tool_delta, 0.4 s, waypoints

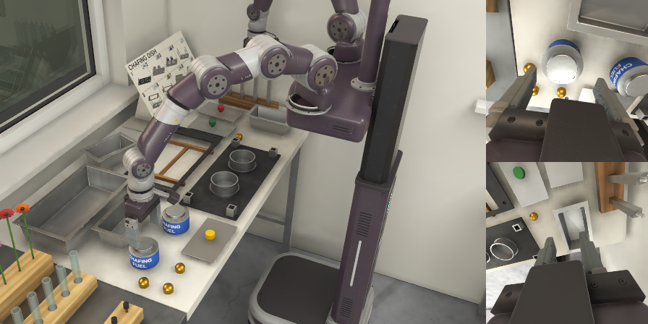R 78 841 1900, 0 100 -1, 49 1 87, 40. L -226 975 1114, 1 100 1, 39 -1 92, 94. Base. Camera 1861, 2 55 83, 100 -4 0

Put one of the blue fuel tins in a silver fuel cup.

R500501500500500500500 L500487507502501499500 B500500500
